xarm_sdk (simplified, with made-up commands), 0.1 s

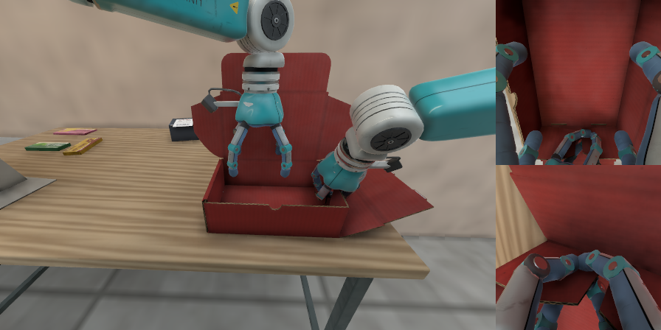R 507 -190 815, 47 -1 -88, -61 72 -33, 1, tips 0 -7 122, 7 0 123, 0 8 123, -8 0 122. L 493 -34 905, 0 -1 -100, 75 66 0, 113, tips 0 63 123, 63 0 123, 0 -63 123, -63 0 123. Base. Head -2 28. Camera 168 -3 1066, 88 -3 -47, -3 -100 0
right.set_servo_cartesian([506.8, -190.2, 814.6, -159.4, 19.5, -132.3])
right.set_gripper_position(10)
right.move_thumb(0.0, -6.9, 121.8)
right.move_index(7.0, 0.0, 122.9)
right.move_middle(0.0, 8.0, 122.6)
right.move_ring(-7.8, 0.0, 121.7)
left.set_servo_cartesian([493.3, -34.0, 904.8, -179.9, 0.4, 131.3])
left.set_gripper_position(763)
left.move_thumb(0.0, 63.4, 123.2)
left.move_index(62.9, 0.0, 123.3)
left.move_middle(0.0, -63.2, 122.9)
left.move_ring(-63.1, 0.0, 122.8)
base.move(0.0, 0.0, 0.0)
head.move(-1.8, 28.1)

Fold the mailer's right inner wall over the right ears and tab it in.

right.set_servo_cartesian([506.6, -190.6, 813.2, -159.6, 19.3, -132.5])
right.set_gripper_position(0)
right.move_thumb(0.0, -4.9, 120.8)
right.move_index(3.0, 0.0, 120.9)
right.move_middle(0.0, 5.0, 120.6)
right.move_ring(-3.8, 0.0, 119.7)
left.set_servo_cartesian([494.2, -34.0, 880.3, -179.9, 0.4, 131.2])
left.set_gripper_position(762)
left.move_thumb(0.0, 62.8, 122.9)
left.move_index(63.3, 0.0, 123.3)
left.move_middle(0.0, -62.9, 122.8)
left.move_ring(-62.9, 0.0, 122.7)
base.move(-0.2, 0.0, 0.0)
